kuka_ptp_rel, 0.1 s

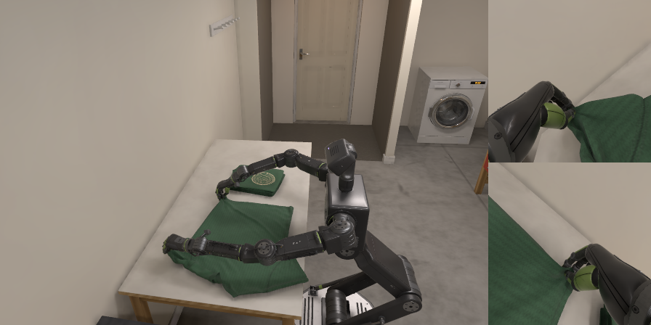R joints 89 43 -100 68 -113 38 -144, 696 -292 42, 18 2 -98, 98 6 18, 0, tips 17 50 120, 27 59 126, 4 56 124, -12 52 122, -28 54 109. L joints 76 16 -65 27 88 -17 -25, 824 200 83, 55 -15 -82, -79 22 -57, 0, tips 17 -47 121, 18 -58 126, 4 -52 123, -12 -50 122, -28 -52 109. Torso joints 316. Base. Camera 184 1284 1201, 20 -85 -49, -98 -19 -6

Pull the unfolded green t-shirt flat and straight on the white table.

R: PTP_REL {A1 0.23, A2 -0.04, A3 -0.06, A4 0.22, A5 0.33, A6 0.75, A7 -0.10}
L: PTP_REL {A1 -0.92, A2 -0.40, A3 1.52, A4 -0.53, A5 1.39, A6 0.81, A7 -3.16}
